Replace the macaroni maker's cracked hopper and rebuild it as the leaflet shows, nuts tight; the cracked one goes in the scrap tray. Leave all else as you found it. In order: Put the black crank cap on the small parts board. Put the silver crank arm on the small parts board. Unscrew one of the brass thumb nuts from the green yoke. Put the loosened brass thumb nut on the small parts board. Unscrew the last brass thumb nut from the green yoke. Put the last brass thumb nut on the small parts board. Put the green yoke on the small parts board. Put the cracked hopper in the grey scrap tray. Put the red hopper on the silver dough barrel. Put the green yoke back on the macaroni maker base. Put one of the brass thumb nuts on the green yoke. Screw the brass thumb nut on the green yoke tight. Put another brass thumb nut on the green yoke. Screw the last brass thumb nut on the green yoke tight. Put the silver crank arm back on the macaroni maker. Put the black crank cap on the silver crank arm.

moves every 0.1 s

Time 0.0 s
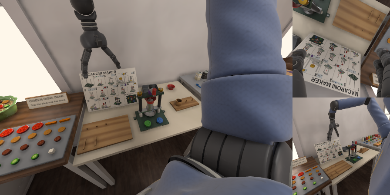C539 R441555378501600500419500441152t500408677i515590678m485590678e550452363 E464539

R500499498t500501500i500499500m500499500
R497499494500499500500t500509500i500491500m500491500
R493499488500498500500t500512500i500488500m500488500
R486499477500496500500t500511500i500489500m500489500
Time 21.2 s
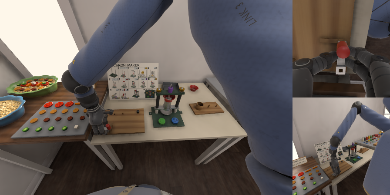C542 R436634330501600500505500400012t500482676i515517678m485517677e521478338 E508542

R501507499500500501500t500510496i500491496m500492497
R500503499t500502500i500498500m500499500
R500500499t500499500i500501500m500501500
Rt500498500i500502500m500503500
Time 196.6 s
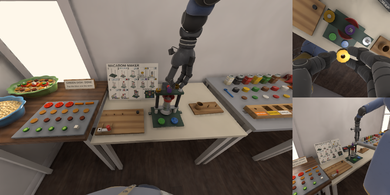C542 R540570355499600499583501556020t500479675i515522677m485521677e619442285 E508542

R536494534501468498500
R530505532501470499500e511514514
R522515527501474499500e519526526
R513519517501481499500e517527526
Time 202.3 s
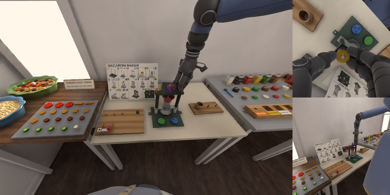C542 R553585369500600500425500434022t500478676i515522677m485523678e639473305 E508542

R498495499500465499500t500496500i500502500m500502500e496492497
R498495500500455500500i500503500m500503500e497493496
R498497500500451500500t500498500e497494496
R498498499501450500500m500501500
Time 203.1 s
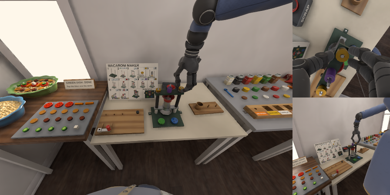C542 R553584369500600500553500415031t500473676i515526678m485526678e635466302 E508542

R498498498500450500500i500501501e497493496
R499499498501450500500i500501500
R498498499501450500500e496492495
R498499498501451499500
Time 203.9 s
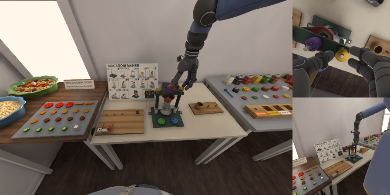C542 R553585368500600500589500545032t500472676i515527678m485527678e630458299 E508542

R499501498500451500500t500504500i500495500m500495500e495494496
R500501498501451500500t500504500
R500500498501461500500t500504500i500495500m500495500
R499500499500481500500t500499500i500499500m500499500
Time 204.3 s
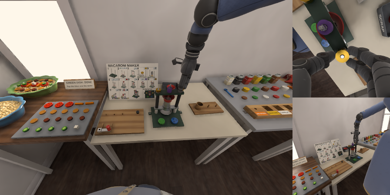C542 R553586368499600500547500588024t500476677i515523678m485522678e628456297 E508542

R499500500500506500500t500504499i500497499m500498499
R498499500500530500500t500508497i500493497m500495498e504506504
R498499499500545500500t500512496i500492497m500493497
R498499500500550500500m500493498
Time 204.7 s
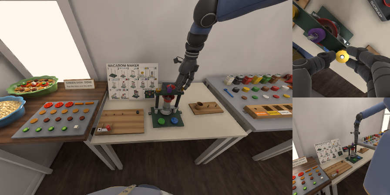C542 R553586368500600500582500558020t500478676i515520677m485521677e629457298 E508542

R498499500500550500500t500510497m500492498e506510506
R499499500500550500500i500494499
R499499500500550500500e506510506
R499499501499550500500
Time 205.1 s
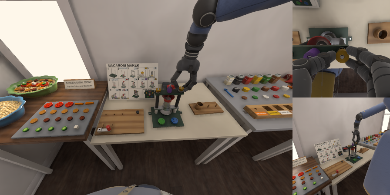C542 R553586369500600500599500488020t500478676i515520677m485521678e631461300 E508542

R499499500500550500500e507510506
R499499500500550500500
R500499500500549501500e507510504
R500499500500549501500
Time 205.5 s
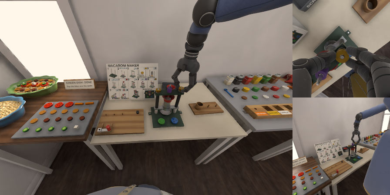C542 R553586369500600500565500424020t500478676i515519677m485521678e634465302 E508542

R500499500500550500500
R500499500500550500500e506510505
R500499500500550500500
R500499499500550500500e506509503
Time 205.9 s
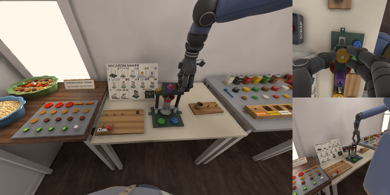C542 R553586369500600500497500400019t500478676i515519677m485521678e637469304 E508542

R500499499500550500500
R500499499500550500500e506509503
R500499499500550501500
R499499499500542500500t500506498i500496499m500495498e505508503
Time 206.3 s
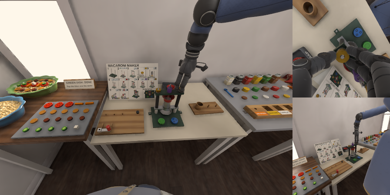C542 R554586369500600500431500427019t500478676i515520677m485521678e639472305 E508542

R499498499500523500500t500501500i500499500m500499500
R499497500500500500500t500498500i500501500m500501500
R499496500500475500500t500497500i500502500m500502500e499496498
R498495500500459500500t500496500i500503500m500503500e496492496
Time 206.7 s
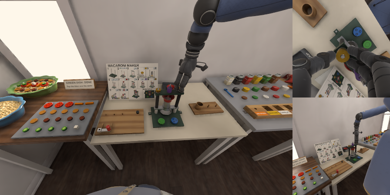C542 R553585369500600500440500420025t500476676i515523678m485524678e639472305 E508542

R498496499501452499500i500502500m500503500e496492496
R498497499501450499500i500502499m500502499e496494497
R498498499500450500500
R497499499500450500500t500499500i500502500m500501500e496494497
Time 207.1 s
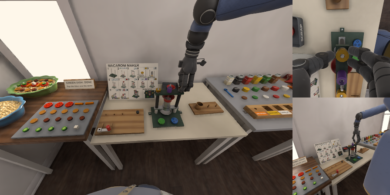C542 R553585369500600500509500400029t500473676i515525677m485526677e637468304 E508542

R497499499500450500500
R498498498501450499500t500499500e495492497
R498498499501451500500t500499500i500501500
R498499498500451500500e496493496
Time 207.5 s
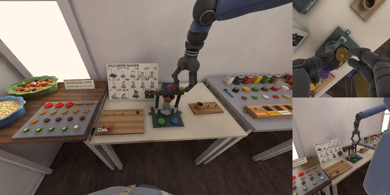C542 R553585369500600500574500433032t500472676i515526678m485527678e634465302 E508542

R499500498500450500500i500501500
R498498499501450500500e495492495
R499498498501451500500
R498498498501450499500
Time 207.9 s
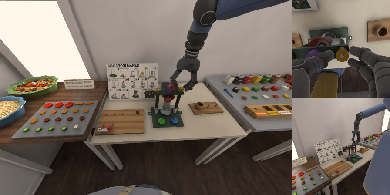C542 R553585369500600500600500500032t500472676i515527678m485527678e632461300 E508542

R499500498500450499500e494493497
R499501498500450500500
R499501498500451500500t500505500i500496500m500495500e496494496
R500501498500451500500
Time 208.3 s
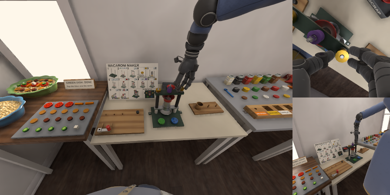C542 R553585368500600500574500567029t500474676i515525678m485525678e629457298 E508542

R500501498501454499500i500496500m500495500
R499501499501470500500t500505500i500496500m500495500e497496498
R499500499500489500500t500500499i500496500
Rt500503499i500499500m500498499
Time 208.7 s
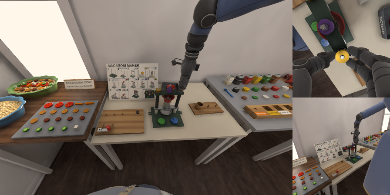C542 R553586368500600500546500589024t500475677i515522678m485521679e627455297 E508542

Rt500507497i500496498m500495498
R499498499500504500500t500512496i500493497m500492497
R498498499500521500500t500513496i500492497
R498498500500539500500m500492497
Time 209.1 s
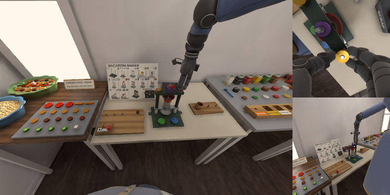C542 R553586368500600500563500578022t500477676i515521678m485521678e628456298 E508542

R498498500500548500500m500491497e508510506
R499498500500550500500
R499498500500550500500e507510505
R499499500500550500500
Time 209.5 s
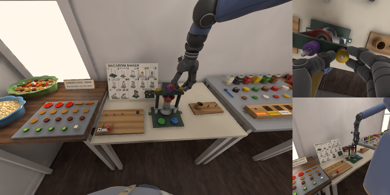C542 R553586368500600500599500515021t500477676i515521677m485521678e631460300 E508542

R499498500500550500500e507510505
R499498501500549500500
R499498500500549500500e507510505
R499498500500550500500
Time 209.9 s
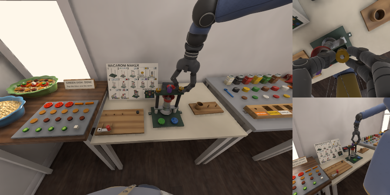C542 R553586369500600500584500445021t500477676i515521677m485521678e633464302 E508542

R500498500500550500500e507509504
R500498500500550500500
R500499500500550500500e507509504
R500499500500550501500
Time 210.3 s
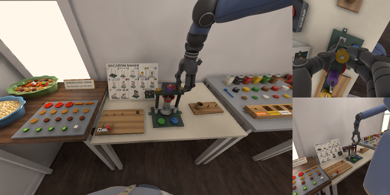C542 R553586369500600500524500403021t500477676i515521677m485521678e635467303 E508542

R500498499500550500500e507510503
R500498499500550500500
R500498499500549500500e505508504
R500498499500549500500
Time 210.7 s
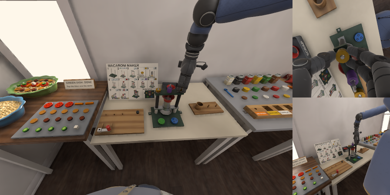C542 R553586369500600500453500412021t500478676i515522677m485521678e638471305 E508542

R500498499500549500500t500509497i500493498m500492498e505508503
R499498499500534500500t500504499i500497499m500497499
R499497499500512500500t500499500i500501500m500500499
R499496500500486500500t500498500i500502500m500502500
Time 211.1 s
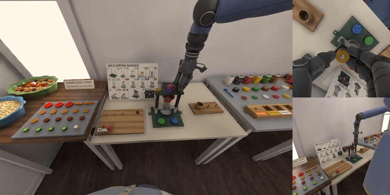C542 R553586369500600500425500434024t500476677i515523678m485522678e639473306 E508542

R498495500500465500500t500497500i500503500m500503500e498494496
R498495499500455500500t500496500i500503500m500503500e496491495
R498496499500452500500e496492496
R498498499500450499500i500501500m500502500e496494498
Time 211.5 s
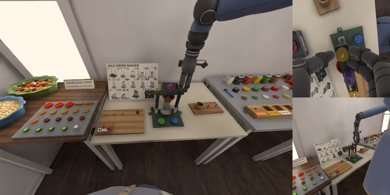C542 R553585369500600500481500402031t500473677i515526678m485525678e637469304 E508542

R498499499501450499500m500502500
R497499499501450500500e496494497
R498499499500450500500
R498498498500450500500
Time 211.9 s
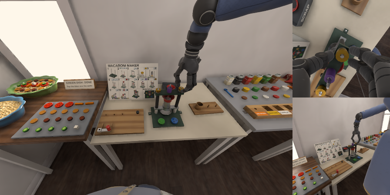C542 R553585369500600500553500415032t500472677i515526678m485527678e635466303 E508542

R498499498501451500500e496493496
R498499499501451500500
R498498499501450499500
R499498498500450499500e495493496
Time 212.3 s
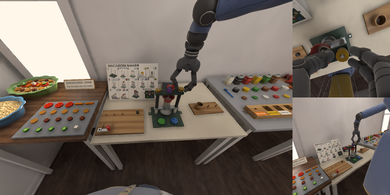C542 R553585369500600500596500473032t500472677i515526678m485527678e633463301 E508542

R499499498500450500500
R498499498500450500500e495493495
R499500498501451500500
R499501498501451500500t500504500i500497500m500496500e495492496
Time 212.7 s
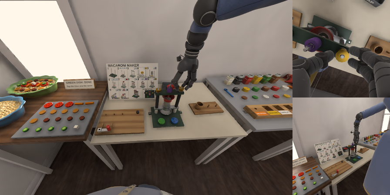C542 R552585369500600500590500544032t500472677i515526678m485527678e630459299 E508542

R500501498500450499500t500505500i500495500m500495500
R500501498500450499500t500505500m500495500
R499501498500461500500t500500499i500495500m500495500
R499500499500481500500t500502499i500499499m500499499
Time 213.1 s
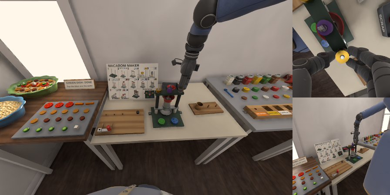C542 R553586368500600500547500588023t500476676i515521678m485521678e628456298 E508542

R499499499500506500500t500506498i500497499m500496499e501502500
R498499499500531500500t500511497i500494498m500494498
R498499500500545500500m500493498e508509505
R498499501500550500500t500508497m500494498
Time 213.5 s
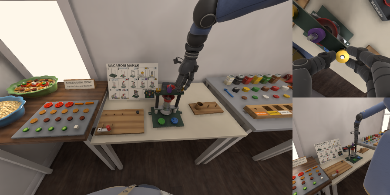C542 R553586368500600500581500558020t500478676i515520677m485520678e629458299 E508542

R499498500500550500500t500509497i500494498m500493498
R499499500500550500500t500510497i500493498e508511505
R499499501500550500500
R499498501500550500500t500510496e507509505
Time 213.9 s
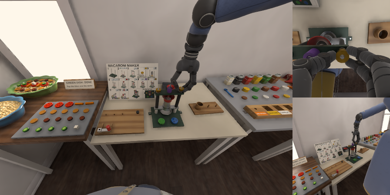C542 R553586369500600500599500488019t500478676i515520677m485520678e632462301 E508542

R499499501500550500500
R499499500500550500500e507510505
R500499500500550500500
R500499500500550500500e507510503
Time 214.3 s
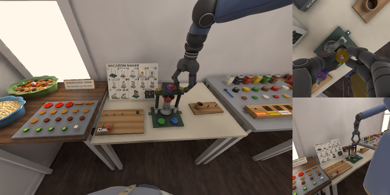C542 R553586369500600500565500424019t500478676i515520677m485520678e634465303 E508542

R500499500500549500500
R500498500500549500500e507510504
R500498500500550500500
R500499499500550500500e507509503
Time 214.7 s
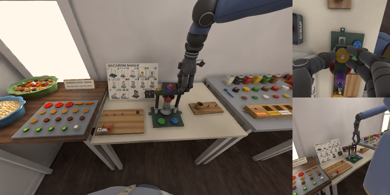C542 R553586369500600500497500400019t500478676i515520677m485520678e636469304 E508542

R500499499500550500500
R500498499500550500500e507509503
R500499499500550500500
R500498499500542500500t500506498i500496498m500496498e506507502
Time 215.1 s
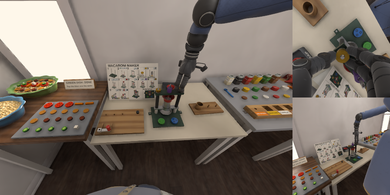C542 R553586369500600500431500427019t500478676i515520678m485520678e639473306 E508542

R500497499500523500500t500501500i500499500m500499500
R499496499500500500500t500499500i500501500m500501500
R498495499500475500500t500497500i500502500m500502500
R498495500501459500500t500496500i500503500m500503500e497493496
